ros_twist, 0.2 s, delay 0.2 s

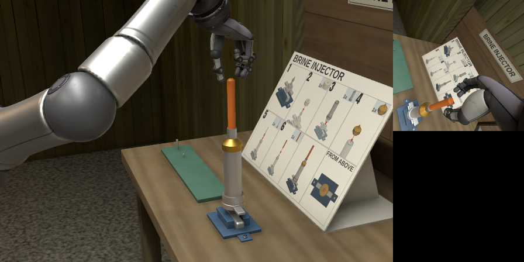R 472 -314 309, 0 0 -100, 100 6 0, 35, tips 13 16 104, 20 64 105, 5 63 105, -8 34 55. Base. Camera -136 -1048 541, 55 77 -34, 80 -59 -4

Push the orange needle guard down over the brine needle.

twist: {linear: {x: -0.134, y: -0.076, z: 0.071}, angular: {x: 0.00, y: 0.00, z: 0.00}}
gripper: {position: 0.050}
thumb: {thumb_x: 0.000, thumb_y: 0.000, thumb_z: 0.000}
index: {index_x: 0.000, index_y: 0.000, index_z: 0.000}
middle: {middle_x: 0.000, middle_y: 0.000, middle_z: 0.000}
ring: {ring_x: 0.000, ring_y: 0.000, ring_z: 0.000}
cmd_vel: {linear: {x: 0.000, y: 0.000}, angular: {z: 0.00}}
